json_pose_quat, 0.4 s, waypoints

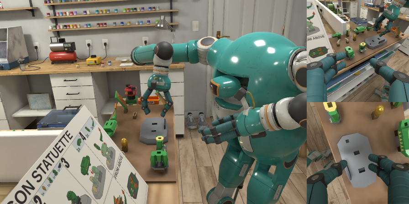R 381 -134 991, 24 5 -97, 72 -68 14, 44, tips 0 -31 146, 12 30 147, -12 30 147. L 383 202 1062, 36 -83 -43, -91 -41 4, 50, tips 0 34 146, 12 -33 147, -12 -33 147. Base. Camera 776 667 1372, -41 -84 -36, -89 45 -5
{"right": {"position": [0.381, -0.134, 0.991], "rotation": [0.024, 0.909, 0.398, 0.119], "gripper": 0.044, "thumb": [0.000, -0.031, 0.146], "index": [0.012, 0.030, 0.147], "middle": [-0.012, 0.030, 0.147]}, "left": {"position": [0.383, 0.202, 1.062], "rotation": [0.304, 0.717, -0.449, 0.438], "gripper": 0.050, "thumb": [0.000, 0.034, 0.146], "index": [0.012, -0.033, 0.147], "middle": [-0.012, -0.033, 0.147]}, "base": [0.000, 0.000, 0.000]}

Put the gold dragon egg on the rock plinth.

{"right": {"position": [0.493, -0.102, 0.994], "rotation": [-0.025, 0.953, 0.247, 0.175], "gripper": 0.046, "thumb": [0.000, -0.032, 0.146], "index": [0.012, 0.031, 0.147], "middle": [-0.012, 0.031, 0.147]}}
